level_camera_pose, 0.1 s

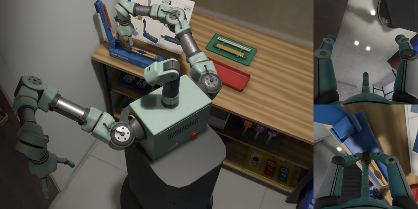R -152 1307 1373, 0 100 0, 100 0 9, 21, tips 0 -18 146, 16 9 146, -17 8 146. L -366 1137 517, 0 100 0, 82 0 57, 142, tips 0 82 147, 71 -41 147, -71 -41 147. Camera 2187, 1 80 59, 100 -1 0
R462827593500600500600500509021t500500500i500500500m500500500 L409784379500600500582500557142t500500500i500500500m500500500

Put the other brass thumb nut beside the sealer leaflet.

R462826594500600500599500511006t500514493i483489489m519493490
